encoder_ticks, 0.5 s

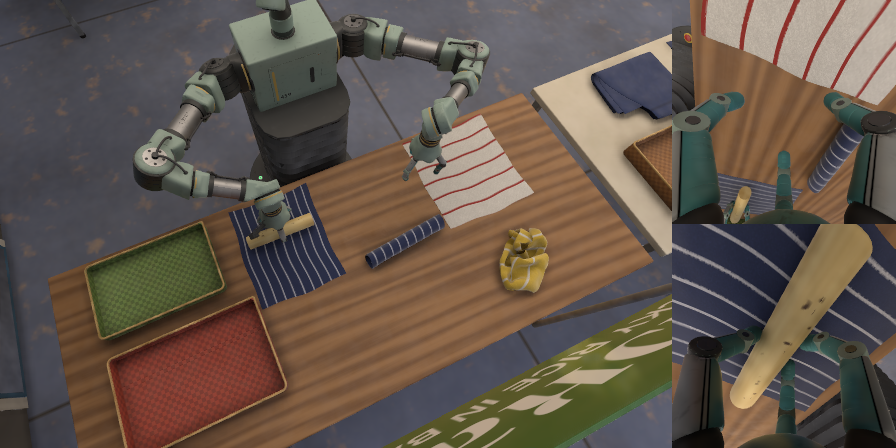R joints 110 43 -122 116 116 -79 -88, 446 -220 34, 2 0 -100, -100 1 -2, 42, tips 0 -36 147, 19 17 144, -19 17 144. L joints 94 52 -85 110 -125 120 68, 463 264 119, 0 0 -100, 65 76 0, 99, tips 0 58 147, 50 -29 147, -50 -29 147. Torso joints 254. Base. Camera 933 -242 1203, -34 16 -93, 41 91 1
3294,2538,655,3372,3367,1151,1045,42,0,-36,147,19,17,144,-19,17,144,3121,2636,1083,3299,622,3408,2820,99,0,58,147,50,-29,147,-50,-29,147,254,0,0,2048

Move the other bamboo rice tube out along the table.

3292,2537,656,3368,3366,1152,1043,28,0,-20,142,14,8,141,-14,8,141,3122,2636,1083,3300,622,3408,2821,100,0,58,147,51,-29,147,-50,-29,147,254,0,0,2048
